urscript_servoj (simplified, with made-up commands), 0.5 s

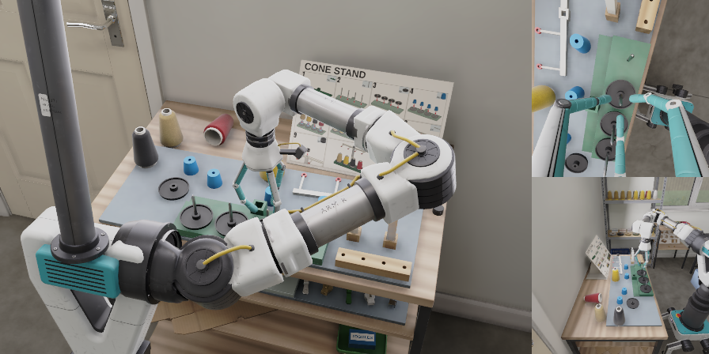R joints 130 57 -110 121 -76 87 80, 441 -195 115, 1 -2 -100, -94 34 -1, 40, tips 0 -26 199, 23 13 200, -23 13 199. Torso joints 198. Base. Camera -488 -485 1103, 70 22 -68, 26 -96 -4
servoj([2.2656, 0.9995, -1.9165, 2.1092, -1.3322, 1.5231, 1.4004])
rq_move(197)
set_thumb([0.000, -0.026, 0.199])
set_index([0.023, 0.013, 0.200])
set_middle([-0.023, 0.013, 0.199])
set_torso([0.198])
set_base([0.000, 0.000, 0.0000])

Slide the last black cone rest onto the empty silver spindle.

servoj([2.2648, 0.6883, -1.8852, 1.9314, -1.2386, 1.4753, 1.5078])
rq_move(196)
set_torso([0.196])
set_base([0.000, 0.000, 0.0002])
